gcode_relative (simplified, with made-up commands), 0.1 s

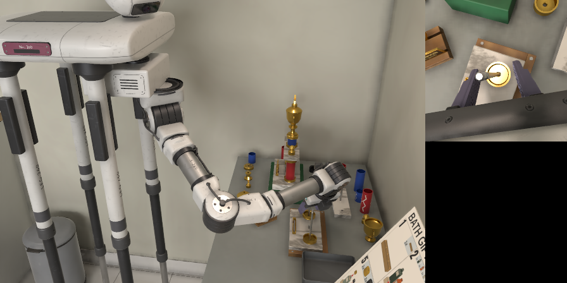R 705 55 62, -27 45 -85, 86 51 0, 52. Base. Camera 625 -1096 856, -19 88 -44, 98 20 -3

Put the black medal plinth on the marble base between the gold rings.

G4 P0
